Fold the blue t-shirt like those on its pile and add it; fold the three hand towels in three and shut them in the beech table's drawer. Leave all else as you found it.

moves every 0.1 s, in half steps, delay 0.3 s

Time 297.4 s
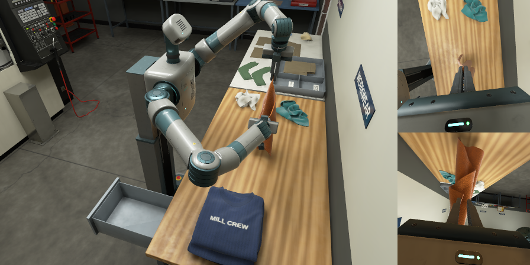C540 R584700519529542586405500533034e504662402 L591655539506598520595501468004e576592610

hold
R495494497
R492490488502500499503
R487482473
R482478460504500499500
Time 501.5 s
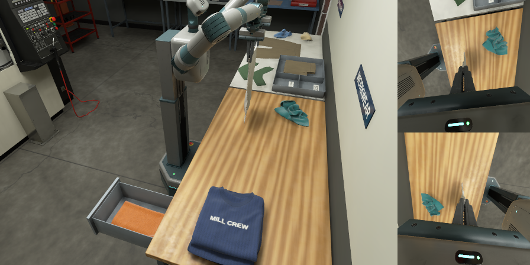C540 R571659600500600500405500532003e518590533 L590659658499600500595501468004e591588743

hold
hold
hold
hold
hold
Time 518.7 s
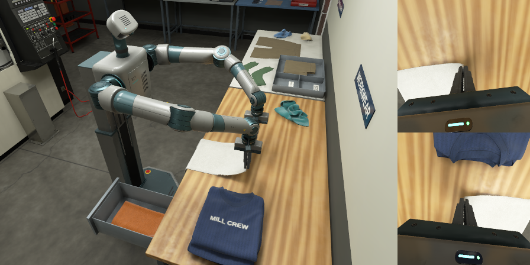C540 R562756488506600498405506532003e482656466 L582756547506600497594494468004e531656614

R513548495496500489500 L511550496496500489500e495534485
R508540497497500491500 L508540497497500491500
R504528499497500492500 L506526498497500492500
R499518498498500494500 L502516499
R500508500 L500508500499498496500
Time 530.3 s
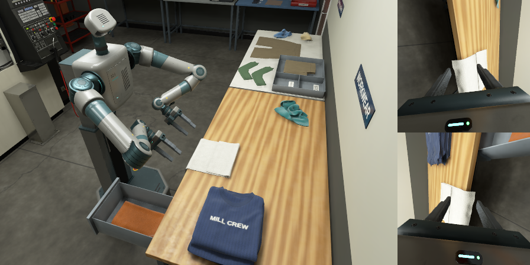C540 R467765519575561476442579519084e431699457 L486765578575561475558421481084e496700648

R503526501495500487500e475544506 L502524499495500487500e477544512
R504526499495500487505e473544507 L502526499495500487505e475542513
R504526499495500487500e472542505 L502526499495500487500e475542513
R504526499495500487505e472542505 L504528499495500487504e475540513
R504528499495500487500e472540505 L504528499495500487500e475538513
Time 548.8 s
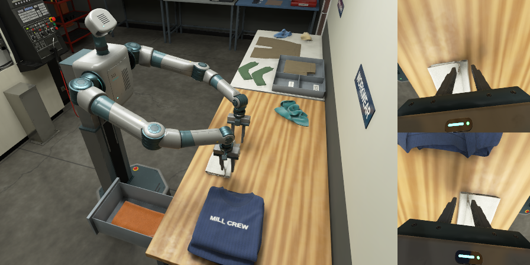C540 R538768496509599510406505532046e449685472 L557768554500599486595495469047e501686627

hold
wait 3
R498500501500500500503 L496500501499500498500
R498504501 L498504501
R499508503501500497504 L498510501497500497503
R501512502 L500514500
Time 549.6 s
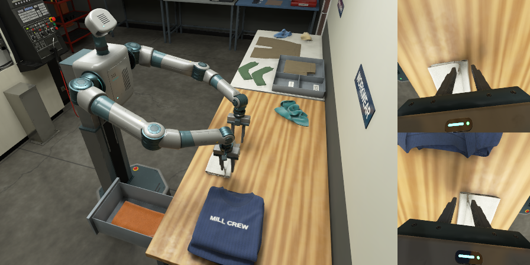C540 R537768496509599511406505532046e448685472 L557768554500599486595495469047e501686627

R500514500502500495500 L500516500495498498500
R502514499502500495500 L499514498495498498500
R502512499504500494504 L500514500495498498504
R504510501502500495500 L501510497495500498500
R504508501502500495500 L503506497495500498500
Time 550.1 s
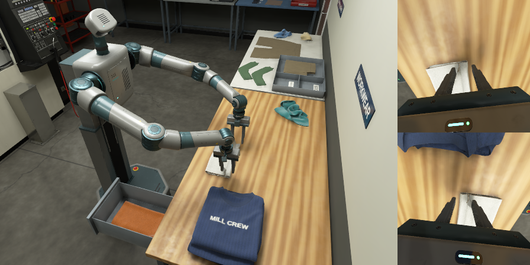C540 R538770496510599511406506533050e448686472 L557770554502599484595494469050e500687628

R508504504501500496500 L504504492496500495500
R509502508500502494500 L505502490496498495500
R513500513500502494500 L503502484496498495500
R515502514500502494500 L504502480496498495500
R516500516500500494500 L503500478496500495500
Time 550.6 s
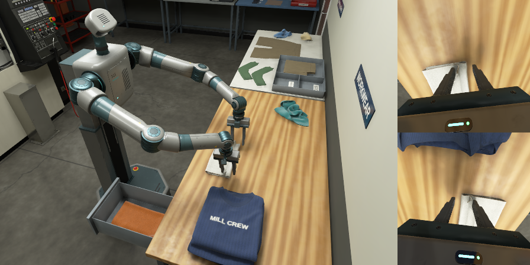C540 R540773496514598513406509533054e447689472 L559773553504598481595490470054e500689629

R516500516500500494500 L502500476496500495500
R514498516 L500498477
R513496519501502496500 L498498475497498497500
R512496523501502496500 L496496476497498497500
R512496523501502496500 L495496474497498497500
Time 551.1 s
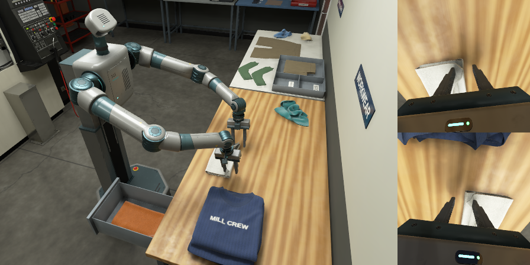C540 R543773499518597513407513533054e448689474 L560773549507597478595487471054e499690627

R511496526501500496500 L495496472497500497500
R512496523501500496500 L495496472497500497500
R510496524501500496500 L495496474497500497500
R512496523501500496500 L496496476497500497500
R512496523501500496500 L496494476497498497500
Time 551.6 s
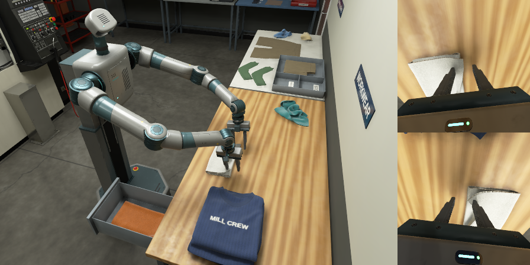C540 R546773503521597514407515534054e450690477 L560773544509597476595484472054e499691624

R512496521501502496500 L496494476497498497500
R511496520501502496500 L496494476497498497500
R508494518501502496500 L497494478497500497500
R508494516501500496500 L496496482
R505494515 L497496486499500496500
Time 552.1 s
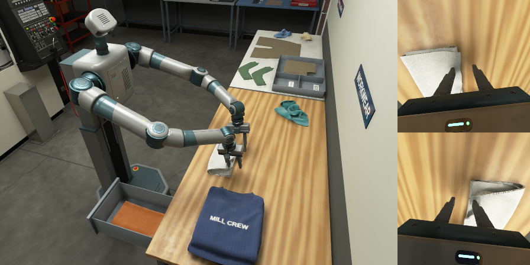C540 R549773508523596514408517534054e451690480 L559773538511596474595482473054e498691620

R504496511 L497496491
L496496493
L497496497e498494488
hold
R498496501
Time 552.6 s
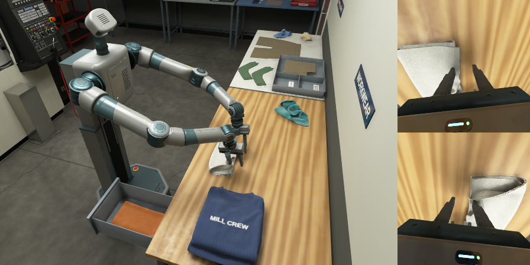C540 R552772511526596514408519535054e452690483 L559772534513595473594480474054e498691618

hold
hold
hold
hold
R496498499
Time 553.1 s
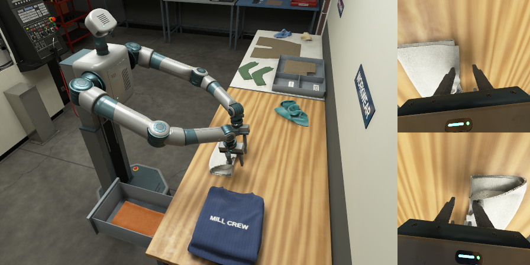C540 R552772511526596514408520535054e452691483 L559772534513595473594479474054e498690618

R495498498
R493498492499500498500e499496498
R492498488
R490496482
R490496482
R490496482502502499500
R490498482
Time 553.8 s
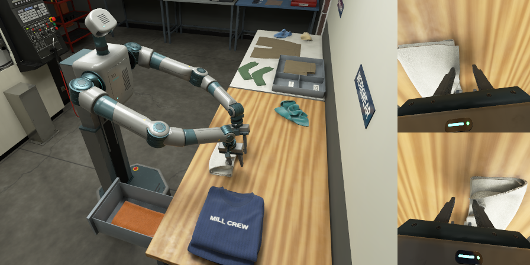C540 R551772509527595514409520535054e451690481 L559772534513595473594479474054e498690618

R489498480
R491498480
R492498482499500498500
R490498482
R491498486
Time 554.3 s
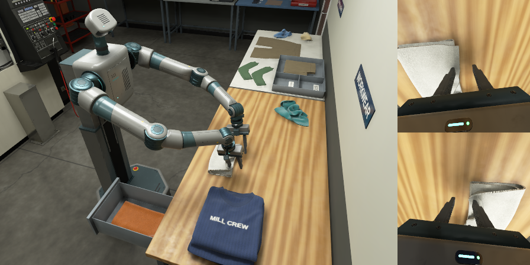C540 R550772506527595514409520536054e450690477 L559772534513595473594479474054e498690618

R493498492
hold
hold
hold
hold
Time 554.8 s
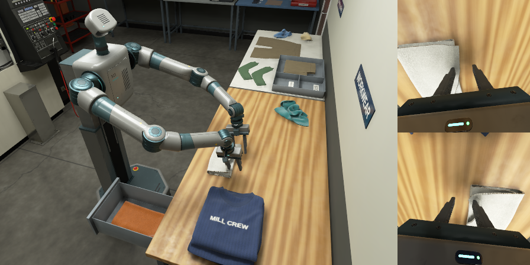C540 R549772503528595514409521536054e448690474 L559772534513595473594479474054e498690618

R497496497
R496496495
R495496491
R495496487
R494498483
R494498481
R494498481501500502500
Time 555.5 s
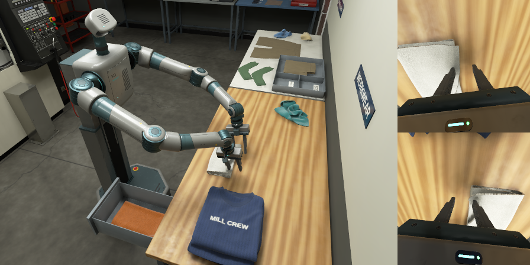C540 R549772502528595514409521536054e448690474 L559772534513595473594479474054e498690618

R495496480
R496496482
R495496485
R495496487
R495496491
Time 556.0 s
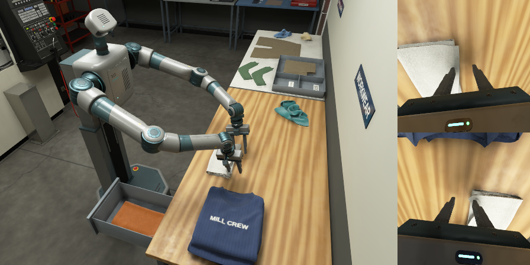C540 R548772497527595515409520536054e447690473 L559772534513595473594479474054e498690618

hold
hold
hold
R498498501
hold
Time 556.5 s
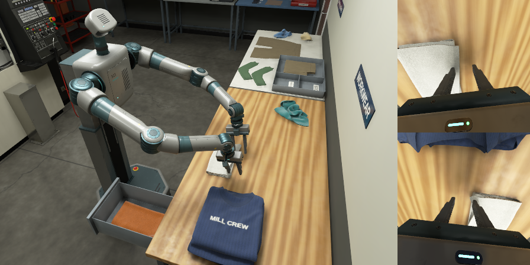C540 R548772495527595515409520536054e447690472 L559772534513595473594479474054e498690618

R496496501
R496494501
R494490500
R493486498
R491482499
R493480498
R493478498
R493478498
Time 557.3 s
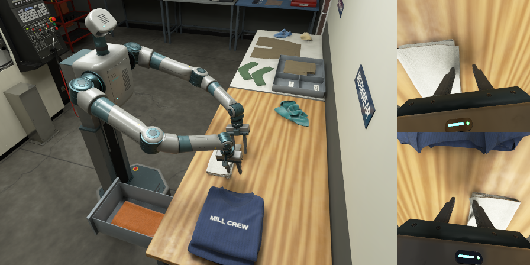C540 R547771495527595515409520536054e446689471 L559772534513595473594479474054e498690618

R493480498
R494484500
hold
hold
R496496501
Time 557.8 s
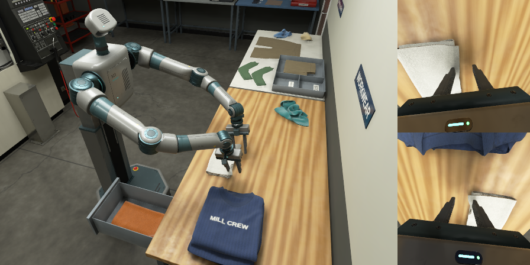C540 R547767494527595515409520536054e445688469 L559772534513595473594479474054e498690618

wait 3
R494496502498498501500 L497494503
R493496504497498503497 L496490508503500501497
R489494506494498506500 L495482516507500502500
R484492510492500507497 L493476523510500503496
R479492513491498510500 L491472529513502502500
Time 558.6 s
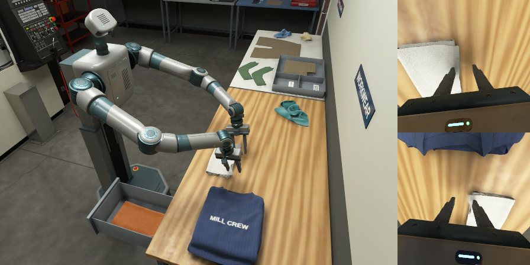C540 R546766494526595514409520535054e445687468 L559772534513595473594479473054e498690618

R476494517489498512497e518484523 L488474532516502503497
R475496519490498514500 L483480536516502505500
R473498520488498515497 L481488536517502507497
R470502519491498516500 L479494539515500507500
R469504521493498515497 L474500536516502509497
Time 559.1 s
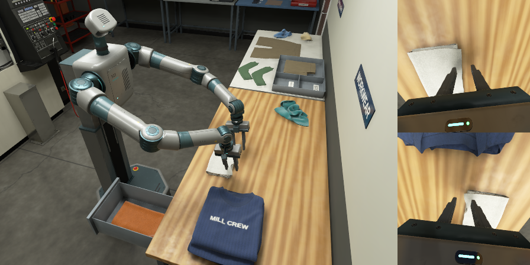C540 R543766496520598509407516533046e447685470 L558768538511598481594483471045e499687619

R465510522493500517500 L469504538514500510500
R465516522493500517497 L466508537514502510500
R468520524495500516500 L466512537514500510500
R469520521496500514500 L469516534513500508497
R476514517497500510500 L475514525511500507500
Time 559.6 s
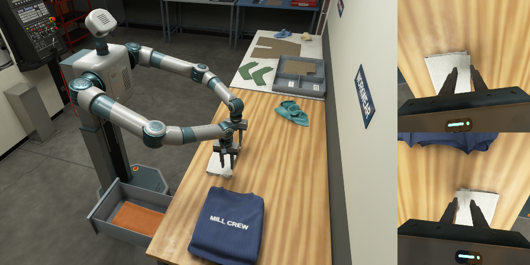C540 R537767500509600503405508532037e450683474 L553768546505600492595492469039e500685620

R482510510496500508500 L481510517
R489504506
R492502503
L497498503
R496498501
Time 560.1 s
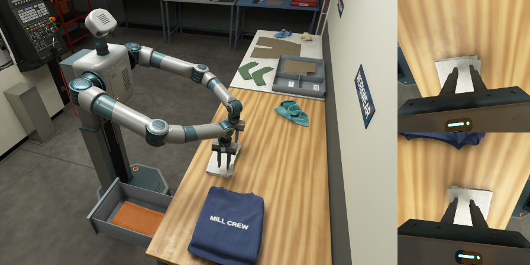C540 R532771504500600500405500531037e452685478 L548771552500600499595499468036e500686621

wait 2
R498502501 L498504501
R498510501502500499500 L498514501
R498514501 L496522501
R496512501 L496524501
R496504501 L496520501
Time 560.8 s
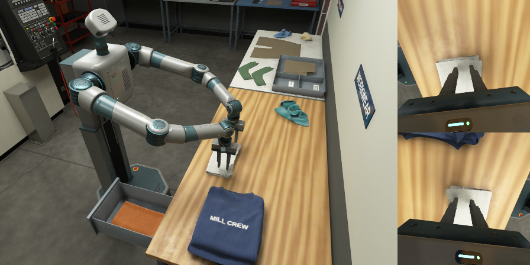C540 R532771504500600500405500531037e452685479 L548771552500600499595500469036e500686622

R496498501 L496514501
L498508501
R498498501 L498504501
R498500501 L498504501
R498502501
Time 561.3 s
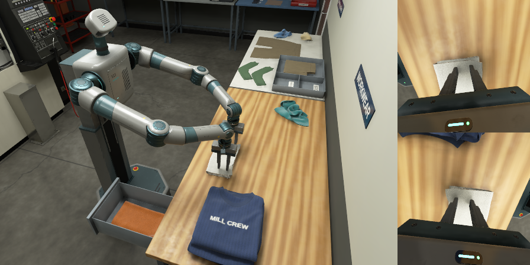C540 R532773504500600500405500531037e452687480 L548776552500600499595500469036e499689620

hold
L496500501503500501500
R494500502
R492500503 L492500503
R486502503 L487500506500500500500
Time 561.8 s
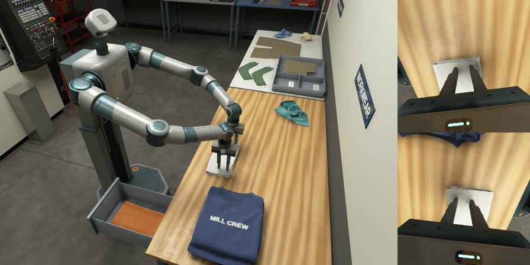C540 R532774504500600500405500531037e452687480 L548777552500600499595500468036e499690620

R479500505 L480502509
R470500510 L470502512
R462500513 L460502514
R456500515 L455500515
R454500514 L451502517
